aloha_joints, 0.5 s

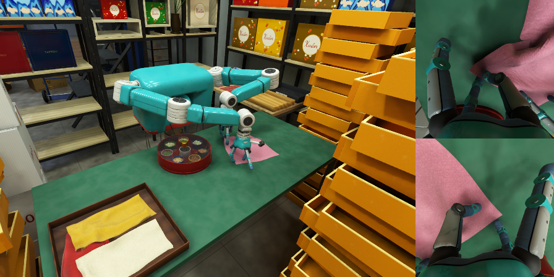R joints 99 0 -81 46 -88 83 -11, 507 91 13, 5 -2 -100, -25 -97 1, 37, tips 0 -17 123, 96 0 109, 0 34 124, -96 0 108. L joints 92 54 -85 134 -92 77 158, 318 149 28, 0 0 -100, 50 87 0, 0, tips 0 1 123, 75 0 122, 0 -8 127, -75 0 122. Torso joints 318. Base. Camera 1097 -560 648, -68 52 -52, 59 81 4
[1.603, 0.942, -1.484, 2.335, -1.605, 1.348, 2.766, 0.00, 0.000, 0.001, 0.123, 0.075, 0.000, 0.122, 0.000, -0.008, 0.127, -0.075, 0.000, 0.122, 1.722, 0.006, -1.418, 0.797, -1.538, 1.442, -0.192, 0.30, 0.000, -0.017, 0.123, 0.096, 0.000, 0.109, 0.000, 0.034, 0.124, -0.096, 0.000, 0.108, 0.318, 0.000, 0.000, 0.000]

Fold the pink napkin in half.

[1.604, 0.942, -1.484, 2.334, -1.604, 1.349, 2.765, 0.00, 0.000, -0.026, 0.100, 0.076, 0.000, 0.122, 0.000, 0.036, 0.085, -0.076, 0.000, 0.122, 1.719, -0.008, -1.417, 0.777, -1.538, 1.429, -0.200, 0.23, 0.000, -0.008, 0.123, 0.096, 0.000, 0.109, 0.000, 0.034, 0.123, -0.096, 0.000, 0.108, 0.318, 0.000, 0.000, 0.000]
